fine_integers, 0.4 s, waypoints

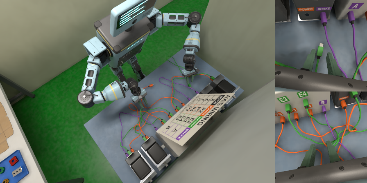R 489 -208 134, 57 0 -82, 0 -100 0, 31. L 565 237 56, 47 -17 -87, -34 -94 0, 31. Base. Camera 808 -450 1198, -37 23 -90, 65 76 -7
48920,-20821,13414,29958,9,9382,3070,56515,23679,5573,29093,-5092,7720,3053,0,0,0

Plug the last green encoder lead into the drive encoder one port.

48923,-20809,13396,29958,6,9378,3070,57189,23493,1608,29095,-5087,7717,2754,3,-1,0
